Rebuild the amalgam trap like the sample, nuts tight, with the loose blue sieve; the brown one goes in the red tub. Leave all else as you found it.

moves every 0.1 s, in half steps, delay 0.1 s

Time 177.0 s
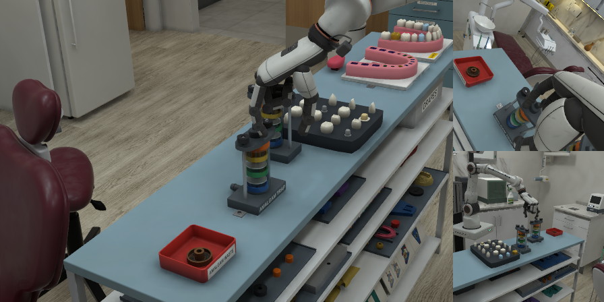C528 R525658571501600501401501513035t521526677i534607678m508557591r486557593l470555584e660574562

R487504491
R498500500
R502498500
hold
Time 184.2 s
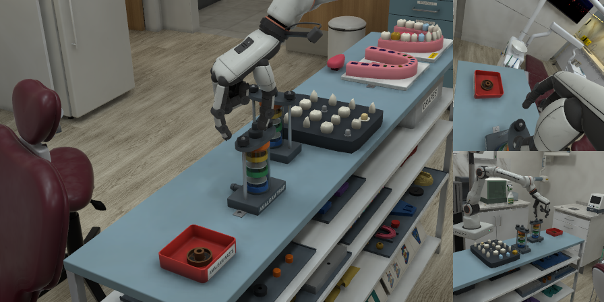C528 R505653568500600500405500469035t521526677i534607678m508557591r486557593l470555584e636580566

Rt500512500i500488500m501539583
Rt500507500i500498500m502544559
Rt501512497i499494498m501523519r500500499l500500499
Rt499500500i500497500m500506503r500500501l500500501
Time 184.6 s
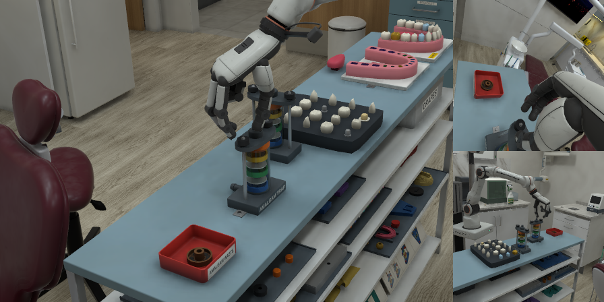C528 R505653568500600500405500470036t522538676i534598678m509592677r486557593l470556584e636580566

Rt500501500i500498500m500500501r500500501l500500501
Rt501520495i499490498m500491497r500501498l500500498
R502500500t500501500i500499500m500501500r500501500l501500500
R502512500t501510498i499494499m500496499r500500499l501500499
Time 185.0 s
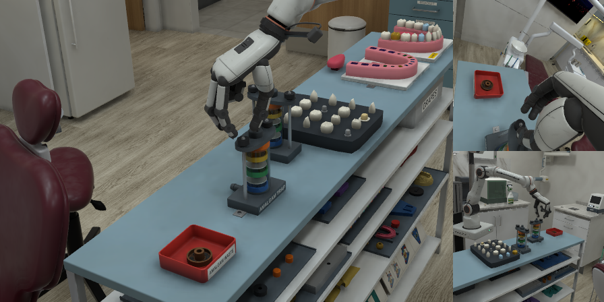C528 R505653568500600500405500470019t522549674i533590677m509587676r486557593l469556584e636580566

R504526501t499488503i501504501m500507502r500499501l500500501
R504530501
R504524501i501504501r500500501
R502512500t500497501
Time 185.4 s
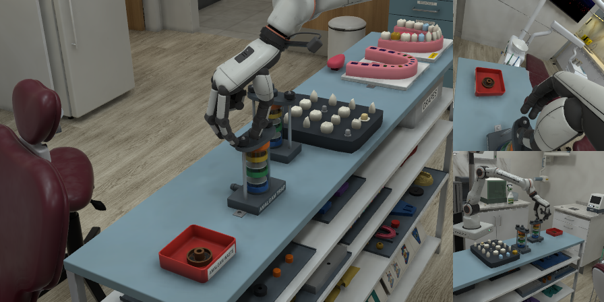C528 R505659568500600500405500470032t521540676i534593677m509593677r486557593l469555584e636580566

hold
Rl501500500
hold
Rt500504500i500498500m500498500
Rt500509500i500492500m500493500
Rt500513500i500488500m500489500
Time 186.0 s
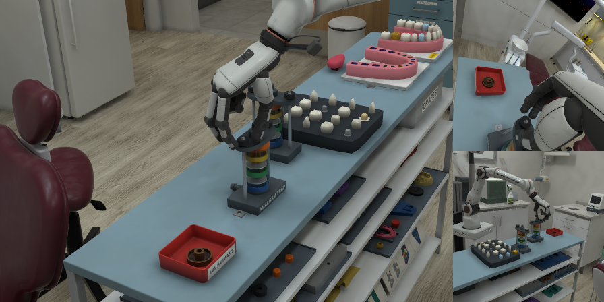C528 R505660568501600500405500470033t521539677i534593678m509593678r486557594l470556585e636580566

Rt500502499i500499500m501500500
Rt501509497i499497499m500497499r500500498l500500499
Rt502522492i498492496m500492495r500500496l500500496
Rt504535487i497484494m499484493r500500496l501500496
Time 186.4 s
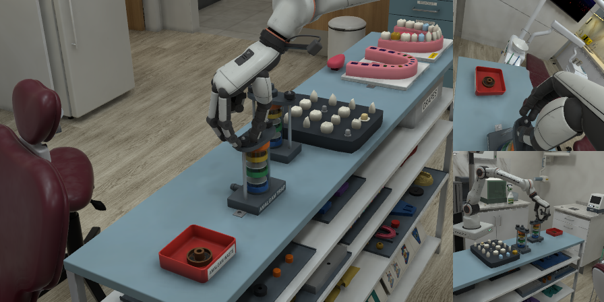C528 R505660568501600500405501470019t522547676i534586678m509587677r486557593l470556584e636580566

Rt504535486i497485494r500500496l501501496
R502498500500504500500m499486494r500500496l501501496
R500498500502522500500i498485495r500500496
R500498498502540500500t504533487r500501496l500501497
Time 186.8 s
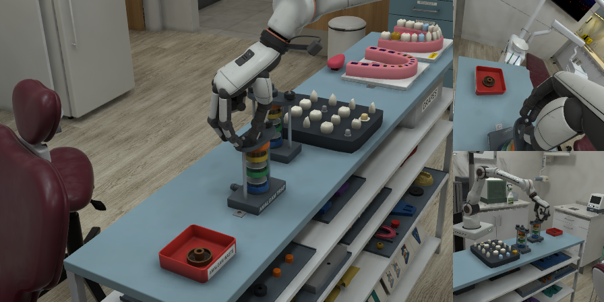C528 R506660568501600500404501473014t521549675i533585677m508585676r486557587l470557578e637580566

R500498498502548502500r500501496l500501497
R500500498502552502500
R500500500502552500500r499501496l500501497
R500500500502550500500
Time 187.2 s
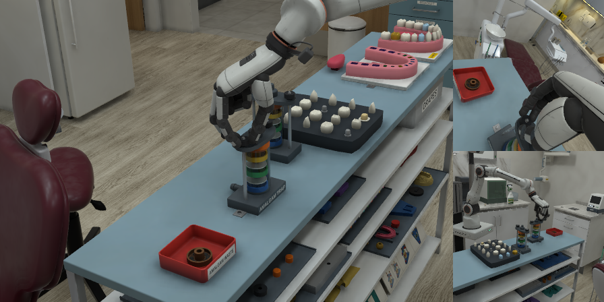C528 R506660568501600500400501505014t520549675i534584677m508585676r487558583l470558575e640579563

R500500500502550500500
R500500500502552500500r500502498l500501499
R500498500502560500500
R500498500502570498500
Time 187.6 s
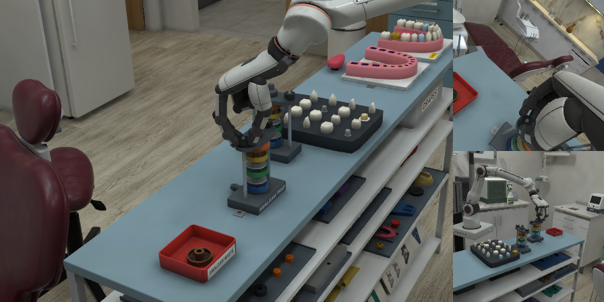C528 R506660567500600499409500542014t520550675i534584677m508585676r486559581l469559573e640579560

R498498500502576498500
R498500502502580498500
R500500502502578498500t508533487r499501499
R500498500502552498500
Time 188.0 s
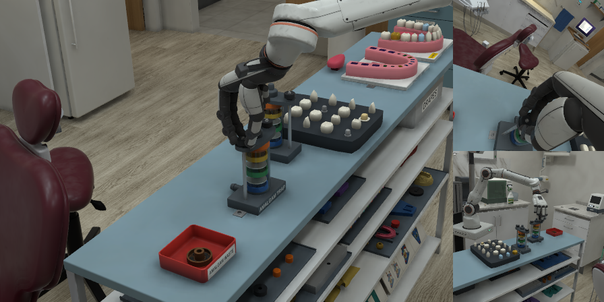C528 R505660567499600500452500587014t519550675i534584677m508586677r486560580l469559573e626585554

R502498502500520498500
hold
hold
Rt508527490i497488496m500488495
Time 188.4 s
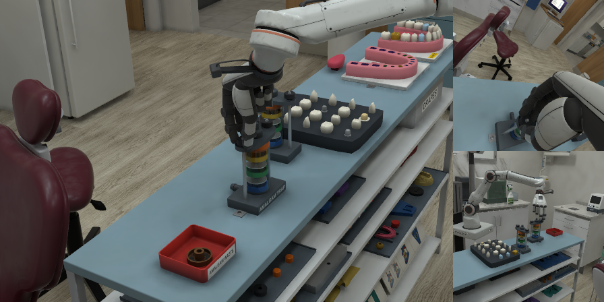C528 R505660567500600500466500594014t519550675i535584677m508586677r485561579l469559572e623587553

Rt503510497i499496498m500495498
Rt500499500i500501500m500501500
Ri500501500
Rt500499500i500502500m500502500
Rt500499500i500502500m500502500
R502500500t501495500i500505500m500505500r500499501l500499501
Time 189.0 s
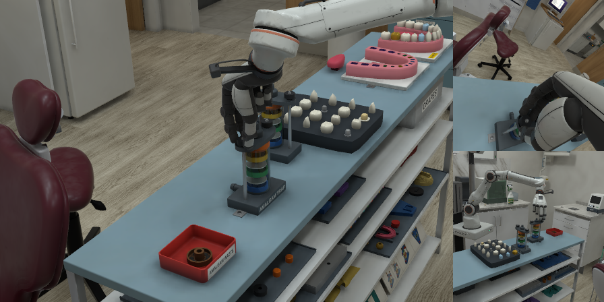C528 R505660567500600500466500594019t518547676i535586677m508588677r485561579l469559572e623587553

Rt502492500i499508500m500507500r500499505l501497504
Ri499509501m500504501r500498505l502496506
Rt502497501i499508502r500498510l501498507
R504498503500496500500i499506502
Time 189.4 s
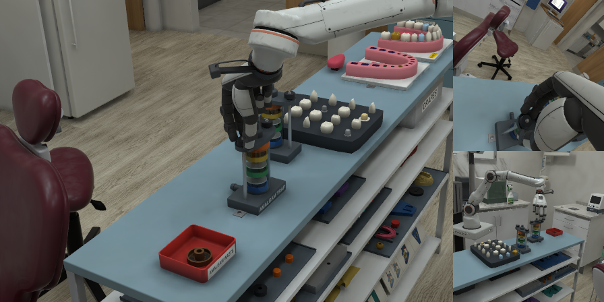C528 R505660567500600500466500594034t520539676i534594677m508594678r486558586l470556578e623587553

R504500503500468500500m501500500r500500505l500500503
R504500503500436500500i500498499r500500503l501500502
R504498503500422502500i501496499m501502501r500500503l501500502
R504498503498424502500l501500503
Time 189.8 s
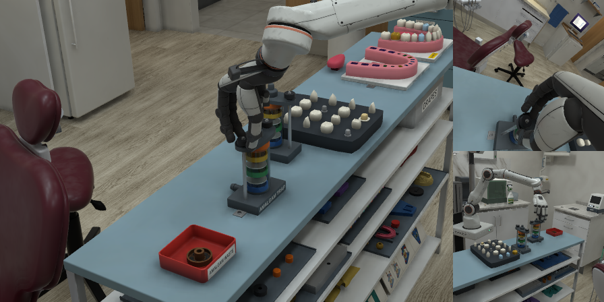C528 R505660567501600501438500579033t521540677i533596678m509592677r486557592l469556582e629584555

R504498501498428502500i500498500m500503502
R504498501497434504500
R504498503497444504500
R503498505498450502500m500503502
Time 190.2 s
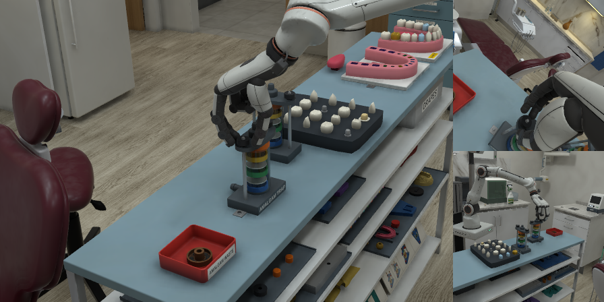C528 R506660567501600501405501532032t521540677i534593678m509593678r486557594l470556584e640579561

R502500502498450502500
R502500502496450501500m500503501
R502500502496450501500
R501498504498450502500m500499499
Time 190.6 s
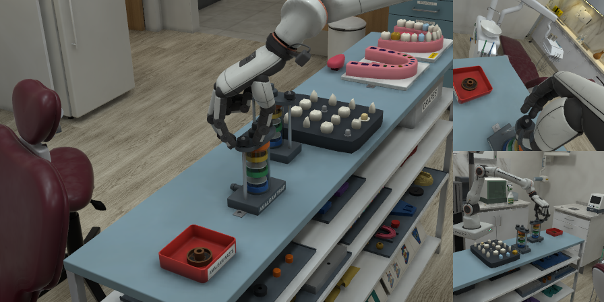C528 R506660568501600501400501494033t522540677i534593678m509595679r486557594l470556584e639579564

R502498502498450502500
R502498502498466502500t499499500
R502498502498486502500
hold
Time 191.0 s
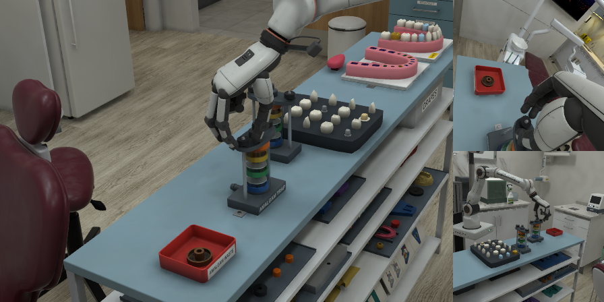C528 R505660568501600501405501470033t522540677i533593678m509594678r486557594l470556584e636580566

Rt499499500
R502500500
hold
Rt500504500i500497500m500496500
Rt500510500i500491500m500490500
Rt500512500i500488500m500488500
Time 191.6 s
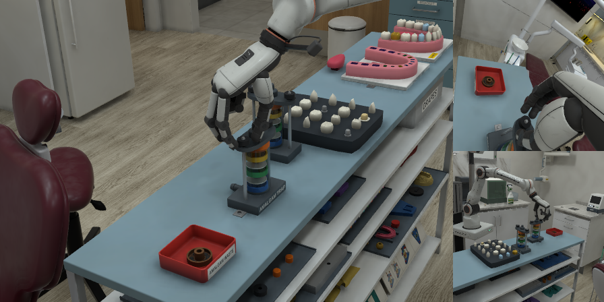C528 R505660568500600501405501470030t521540677i534592678m509592678r486557594l470556584e636580566

Rt500506499i500497500m500497499
Rt501518494i499493497m500493496r500500497l500500497
Rt503531488i497487494m499487493r500500496l501500496
R502500500500506500500t504536486i497483494m499484493r500500496l501501496
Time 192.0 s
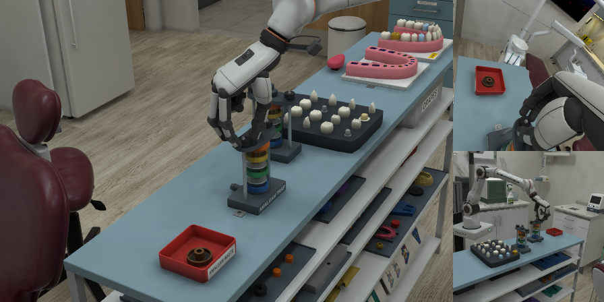C528 R505660568501600501405501470017t521547676i534586678m509585677r486557592l470556583e636580566

R502500500500526500500i497483494m499484493r500500496l501501496
R502500500500544500500r500500496
R502500500500550500500t506534486r500501496l501501497
R502500498502550500500r500501496l500501497
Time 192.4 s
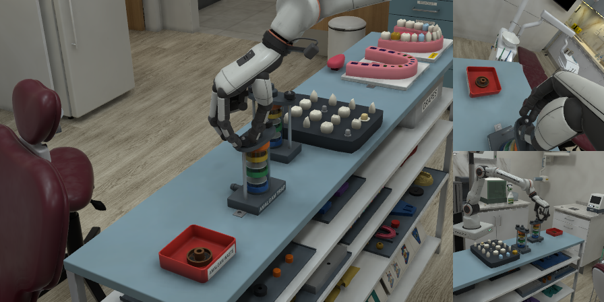C528 R506660568501600500400501492015t519549676i534585677m509585677r486557587l470557578e639579564

R502500498502552500500
R500500500502550500500t508534486r500501496l500501497
R500500500502550500500
R502500500502554500500t510534486m499483492r500501497l500501497
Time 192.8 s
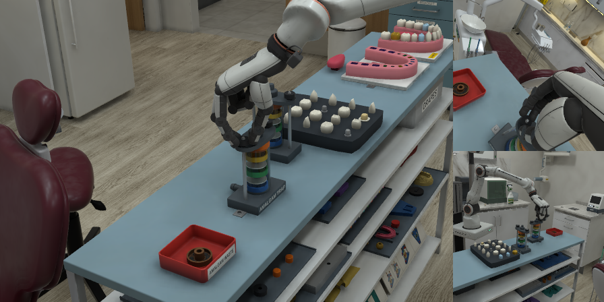C528 R505660567501600499404501529015t518549676i534584677m509585677r486558582l469558574e640579561

R502500500502564498500
R500500500502572498500r499502498l500501499
R500500500502578498500
R502500500502582498500t513535486r499502499
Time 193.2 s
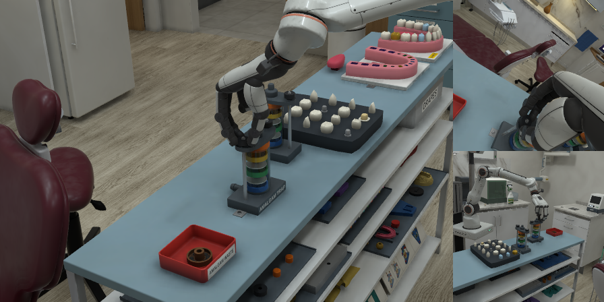C528 R505660567499600499429500571015t516549675i534584677m509586678r486560580l469559572e633582557

R500500500502578498500
R498498500502546498500
R502498500501516496500
Rt513534487
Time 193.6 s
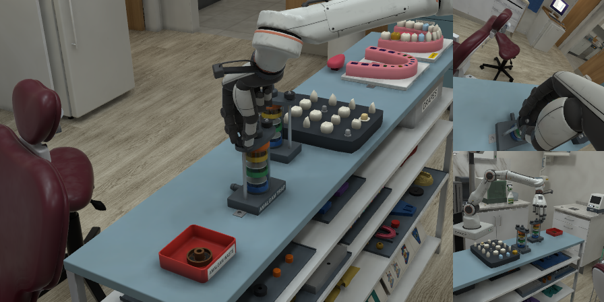C528 R505660567499600500465499594013t518549675i534583677m508585677r485561580l469560572e624587553

hold
hold
hold
R502500502
R503500505
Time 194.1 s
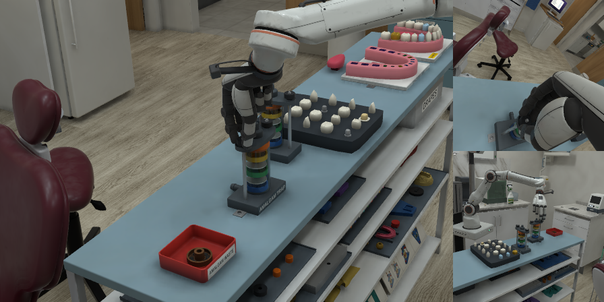C528 R505660567500600500466500594013t520549676i534583677m508585677r485561580l469560572e623587553

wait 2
R504498503t508524491i497489496m500488495
Rt502507498i499497499m500496499
Rt500499500i500501500m500501500
Rt500499500i500501500m500501500
Rt500499500i500502500m500502500
R502496502500500500500t500499500i500502500m500502500
R502476502t501493500i500507500m500507500r500499502l500499502
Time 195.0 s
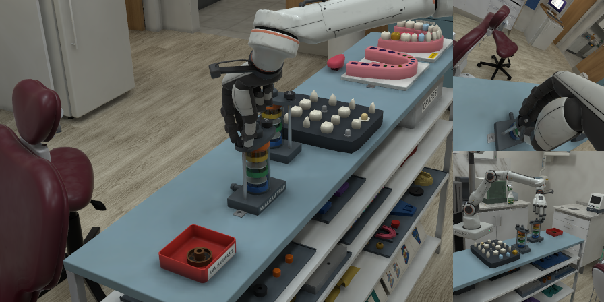C528 R505660568500600500466500594019t520546676i535586677m508587677r485561580l469560572e623587553

R503456505500496500500t501491500i499509500m500507500r501496505l501497504
R510456510500484500500t501493500i499506500m500505500r500497509l501497508
R515470517500470500500t501498501i499502501r500499506l501499504
R516480524500464502500r500500504l500500502
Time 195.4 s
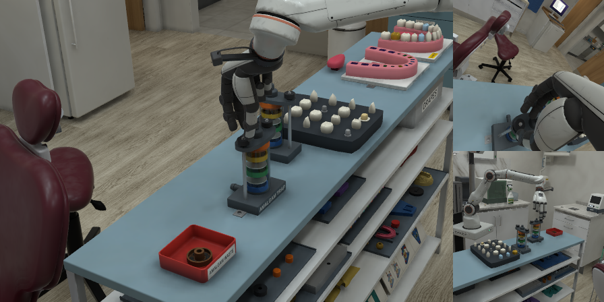C528 R506653568501600501461500592034t521538676i534594677m508594677r486557585l469557577e625586554

R518488524498466502500r500500503l500500502
R518492524498464502500l500500504
R516492524500464502500r500500503l501500502
R516494524500464502500r500500503l501500502
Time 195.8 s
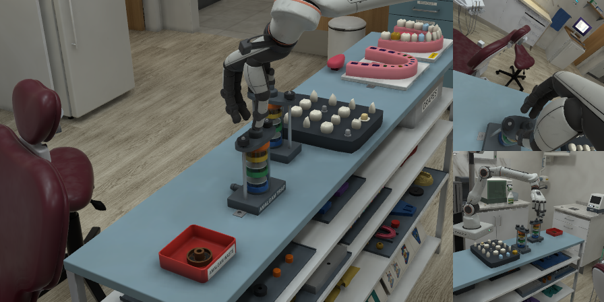C528 R509650574501600500435500576034t521539677i534594678m508594677r486558590l469557582e638579559

R516496524500464500500r500500503l501500502
R518498524500466500500
R518498522500466502500l500499502
R518498522498466502500
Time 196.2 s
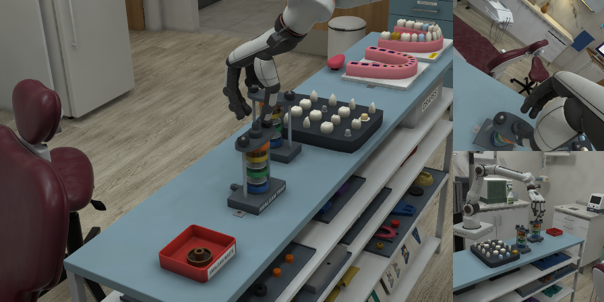C528 R512650579501600501417501555034t521539677i534594678m508594677r486558594l470557584e646577562

R518498524498464502500
R518500524500464502500
R518502524500466500500l501500500
R516502522498466500500
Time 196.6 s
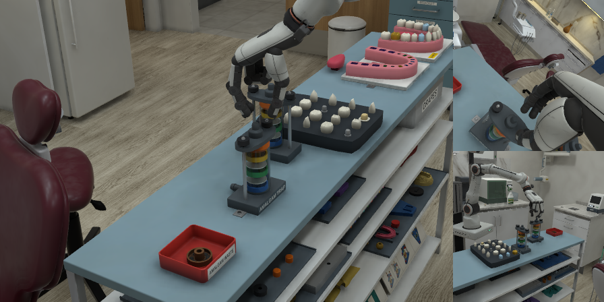C528 R515651583501600501406500533034t521539677i534594678m508594677r486557594l469556585e649576563

R516506522498466502500
R516516522500466502500
R515526519500468500500
R510536512498482500500
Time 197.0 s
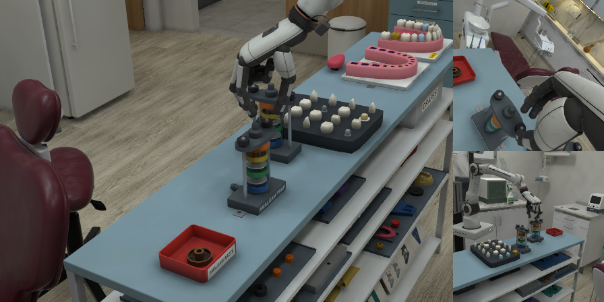C528 R518652588500600501400500507034t521539677i534594678m508594677r486558594l470556585e651576565

R505538505
R502526500500500500500
hold
Ri500501500
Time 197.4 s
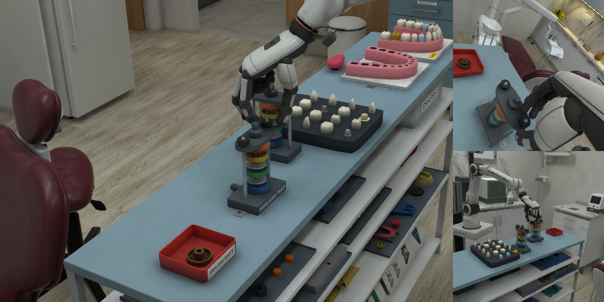C528 R519660589500600500400500499033t521539677i534593678m508594677r486558594l470556585e649576567

hold
Rt500504500i500497500m501498501
Rt500510499i500491500m501493500
Rt500512499i500488500m500489500
R504500501t500504499i500498499m500498499
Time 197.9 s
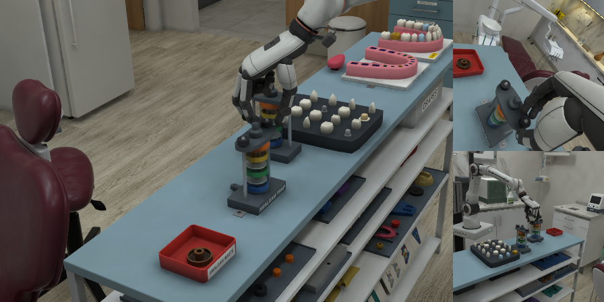C528 R519660589500600500400500499023t521545677i534588678m509590678r486558594l470556585e649576567

Rt501514496i499496498m499496498r500500497l500500498
Rt503527490i498489495m499491495r500500496l500500496
R502500500500504500500t504534486i497484494m499485493r500500496l501500496
R500500500500520500500i497484494r500500496l501501496
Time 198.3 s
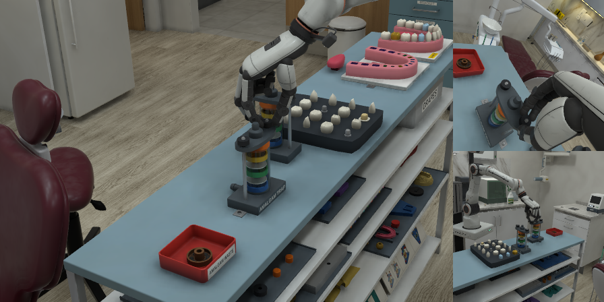C528 R519660589501600500400501499016t521549676i534587677m508586677r486557591l470556583e649576567

R500498500500538500500t504532487i497483494r500500496l501501496
R500498500500546500500r500500496
R500498502502548498500i497484495m500486494r500501496l500501497
R500498502502552498500t509532487i497485495m500485494r500501496l500501497
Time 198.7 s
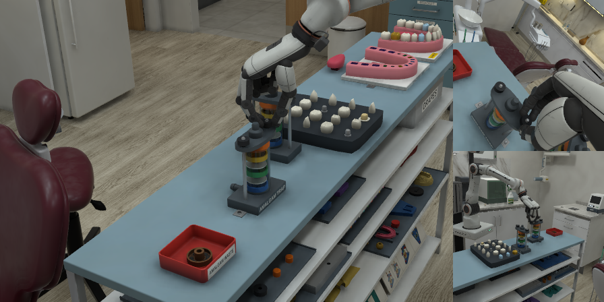C528 R519660588500600499404501527014t517550675i534584677m508587676r486557586l470557577e651575564

R499498504502554500500
R501500504502554500500t513532487i496487495m499483493r499501496l500501497
R501498504502560498500
R501498504503576496500t516533487i496487495r499502498l500501498
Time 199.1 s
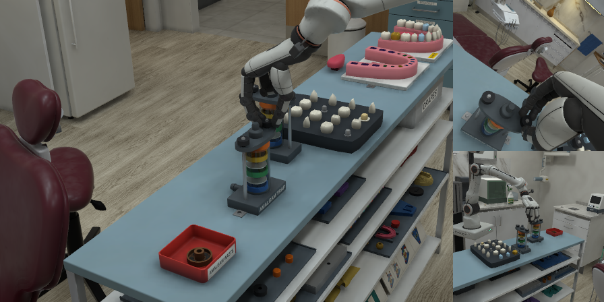C528 R519660588499600499418500558014t513550675i535583677m509588677r486558582l470558574e650576563

R501498504502590498500
R498498500502592498500t517533486i497484494m499488494r500502499
R496500499501588496500
R498500502501562496500t519534487i496483494m499491496
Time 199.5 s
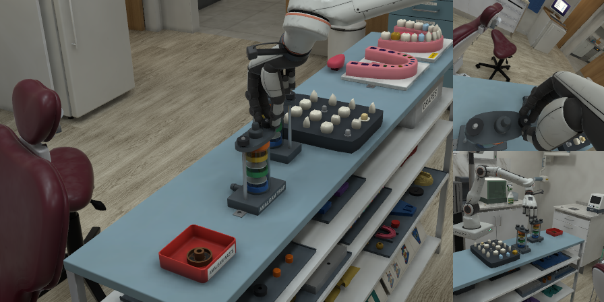C528 R519660589499600500468500595012t513550675i534585677m509582675r486560580l469559572e637580560

R498498502500526498500
Rt521534487m500490496
hold
Rt520531488i496484494m500491496
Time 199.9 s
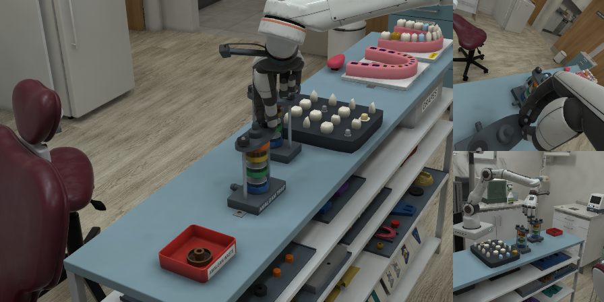C528 R519660589500600501495499600012t513551675i535585677m508583675r486561580l469559572e628584559

Rt509514496i498492497m500496498
Rt499500500i500499500m499500500
Rt499499500i500501500m500501500
Rt500499500i500502500m500502500
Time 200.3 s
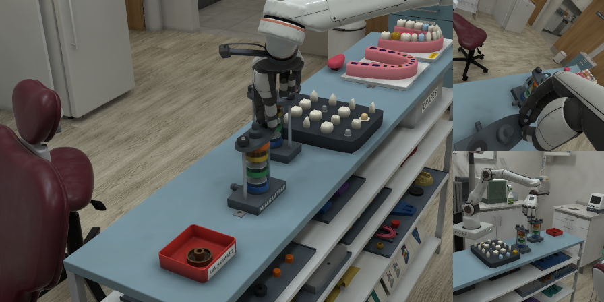C528 R519660589500600501495499600015t512548675i535585677m508583676r486561580l469559572e628584559

R500500500t501499500i500503500m500503500
Rt502498500i500504500m500504500
Rt507492500i500506500m500510501r500499502l500500504
Rt510491501m501509502r500497509l500498504
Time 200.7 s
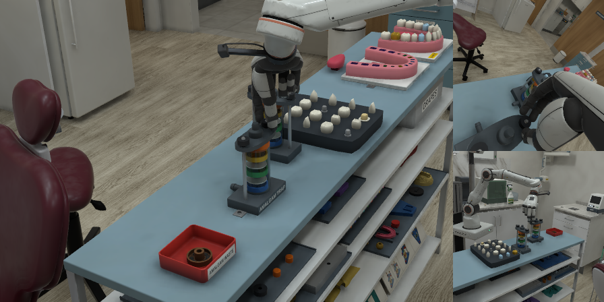C528 R518660589500600501495499600021t512546675i535589677m508587676r486561580l469559572e628584559

Rt511491501i499503500m501505501r500499507l501497509
Rt509494501m501500501r500499504l501499505
R504500501500474500500t506496501r500500503l500500504
R504500501500438500500i500500501l500500502
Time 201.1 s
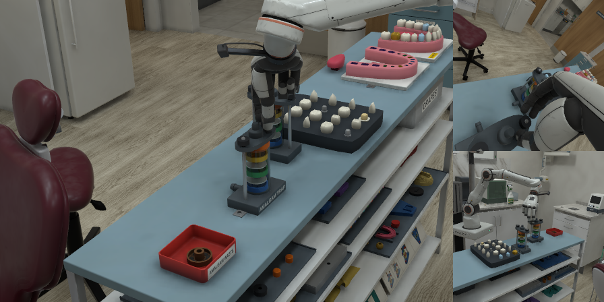C528 R518660589500600500492500600035t523537676i534593677m509594677r486558587l469557580e630583559

R506500501500416500500t501498501r500500503l500500502
R506500501500408500500t498499501r500500503l501500502
R506500501500412502500t497500501r500500503l501500502
R506500501499426504500t495500500
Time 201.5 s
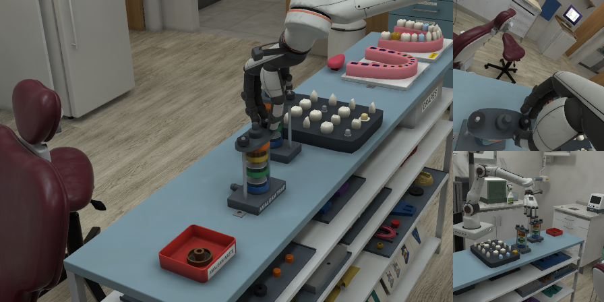C528 R519660589502600500435501576036t526536677i534593678m509594678r486558591l469557583e646577562

R504496501499440504500t496503499r500499502l501499501
R504498501498446502500
R504498501498448502500t499502500
R504500499498450502500i499497498
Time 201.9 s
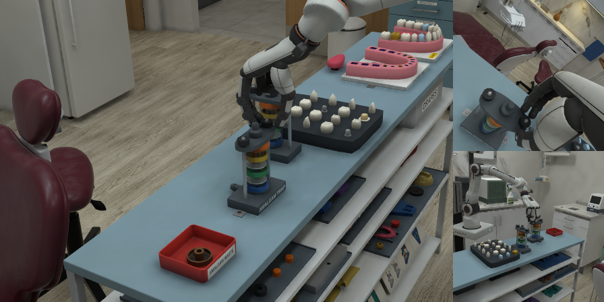C528 R519660589502600501408501539036t522538676i534597679m509594678r486557594l470556584e650576564

R505500497498452502500i499494498
R505500497498452502500
R505498495496460501500i501489498
R506498491496478501500i501487497
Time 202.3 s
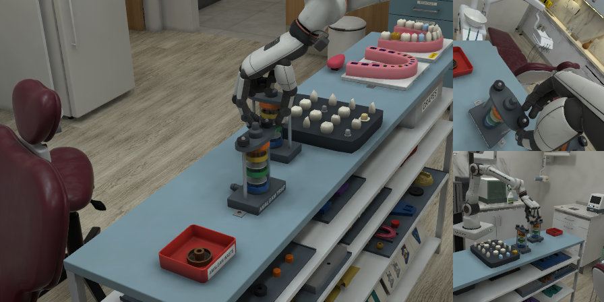C528 R518660590501600502400501509037t522539677i532602679m509594678r486557594l470556584e650576566

Ri501485497
Ri501483496
Ri501482496
Rt500505500i502493498m500495500
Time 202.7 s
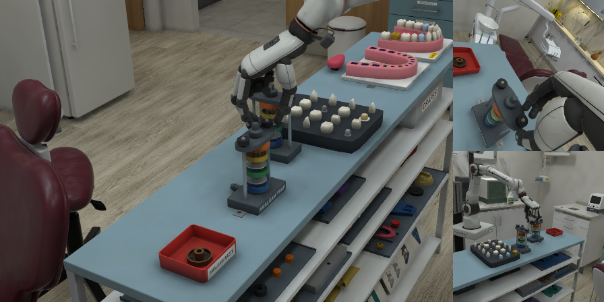C528 R518660591500600501400500501037t522539677i532602679m509594678r486557594l470556584e649576567

Rt500511500i502495499m500490500
Rt500512500i502496499m500489500
Rt500504498i501491498m500500499r500500499l500500499
Rt502514494i500483497m500499497r500500496l500500497
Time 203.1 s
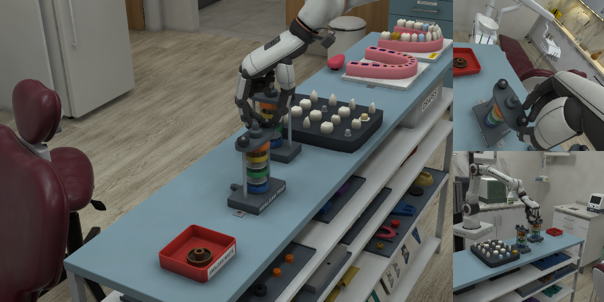C528 R519660590500600501400500501027t521546677i532606679m509584678r486557593l470556584e650576566

Rt503526489i499476495m499494495l501500496
Rt504531488i499474494m499489495r500500496l501501496
Rr500500496l501501496
Rt504531488i499471493m500494498r500500496
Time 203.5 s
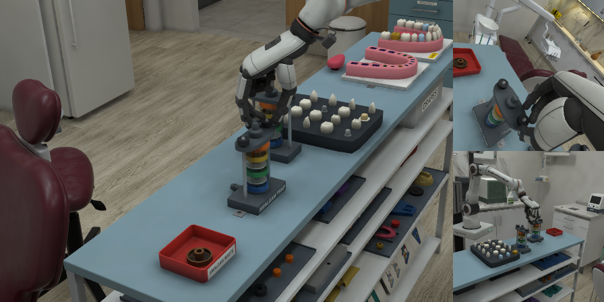C528 R519660590499600501400499501023t521548675i532606679m508579673r486557588l470556579e650576566

Rr500501496l500501497
R502498490499504496500r500501496l500501497
R502500490499524496500i499471493r499501496l500501497
R502498488498538498500
